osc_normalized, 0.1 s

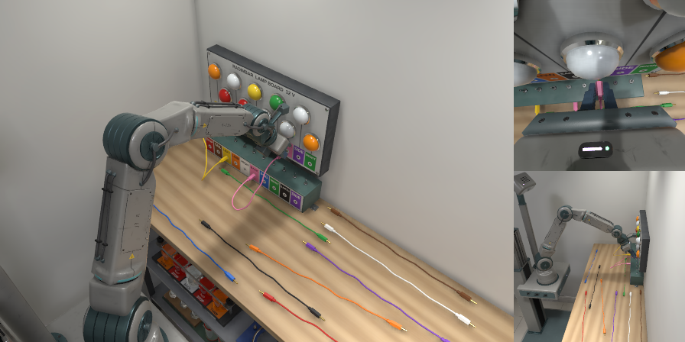R 693 105 167, 56 0 -83, 0 -100 0, 13. Base. Camera -47 -486 960, 54 50 -68, 69 -72 1

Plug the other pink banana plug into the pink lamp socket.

[0.015, -0.003, 0.000, 0.004, -0.009, 0.001, 1.00, 0.003, 0.000, -0.001]
